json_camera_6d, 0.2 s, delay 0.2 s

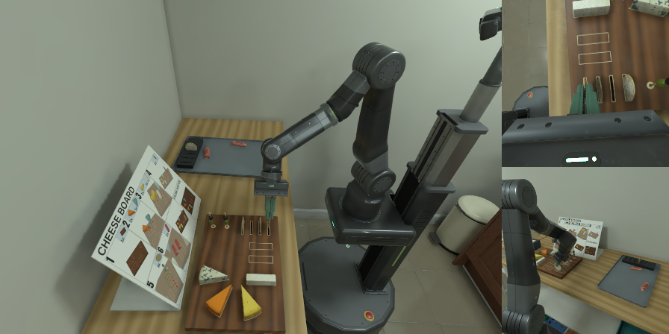R 63 163 904, -4 99 15, -100 -4 0, 3. Base. Camera 782, 2 -77 -63
{"arm": {"position": [0.063, 0.163, 0.904], "rotation": [-0.010, 0.151, -0.989, -0.999, -0.039, 0.004], "gripper": 0.003}, "base": [0.000, 0.000, 0.000]}

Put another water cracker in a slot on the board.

{"arm": {"position": [0.063, 0.168, 0.905], "rotation": [-0.012, 0.152, -0.988, -0.999, -0.040, 0.006], "gripper": 0.006}, "base": [0.000, 0.000, 0.000]}
